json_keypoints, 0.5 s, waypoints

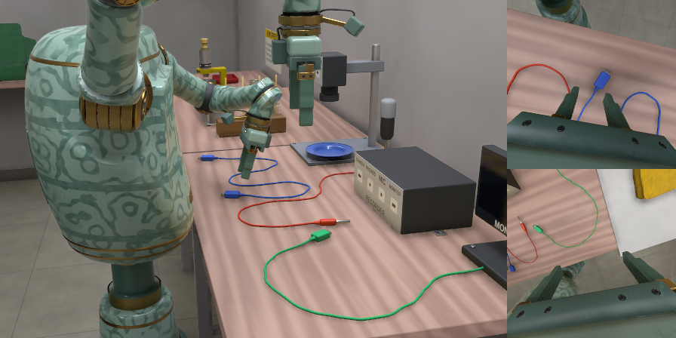R 350 -322 370, 0 0 -100, 0 -100 0, 110. L 278 224 81, -28 -4 -96, -11 99 -1, 46. Base. Camera 213 -1271 591, 6 95 -32, 100 -7 -2
{"right": {"points": [349.3, -321.7, 489.7, 349.8, -256.8, 369.7, 349.5, -386.8, 369.8]}, "left": {"points": [311.4, 227.9, 196.5, 274.6, 256.4, 81.1, 281.9, 190.7, 81.5]}, "base": [0.0, 0.0, 0.000]}

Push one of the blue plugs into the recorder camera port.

{"right": {"points": [349.4, -321.8, 489.6, 349.9, -256.9, 369.5, 349.7, -386.9, 369.7]}, "left": {"points": [290.2, 233.7, 159.6, 261.5, 272.5, 45.3, 246.5, 211.3, 45.6]}}
